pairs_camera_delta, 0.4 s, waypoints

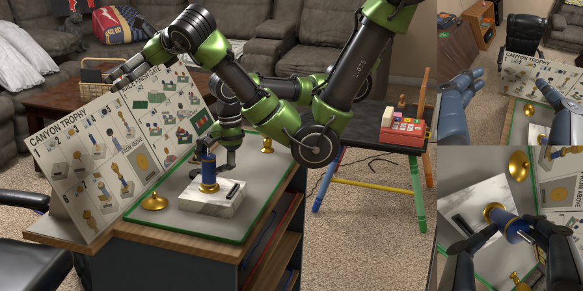R -23 46 1568, -40 66 64, -70 -67 26, 38, tips 0 -28 145, 12 27 146, -12 26 146. L -215 -156 1288, -80 46 39, 20 -41 89, 87, tips 0 53 146, 12 -51 147, -12 -52 147. Base. Camera 1614, -1 -91 -41

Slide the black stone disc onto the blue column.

R: position x=-5 y=+1 z=-2 rotation rx=+0.7 ry=+53.6 rz=+24.7 grip=-15 thumb thumb_x=+0 thumb_y=+18 thumb_z=-5 index index_x=+0 index_y=-15 index_z=-4 middle middle_x=+0 middle_y=-13 middle_z=-3 | L: position x=-1 y=+0 z=+0 grip=+1 thumb thumb_x=+0 thumb_y=+0 thumb_z=+0 index index_x=+0 index_y=+0 index_z=+0 middle middle_x=+0 middle_y=+0 middle_z=+0 | base forward=+0 left=+0 turn_left=+0.0
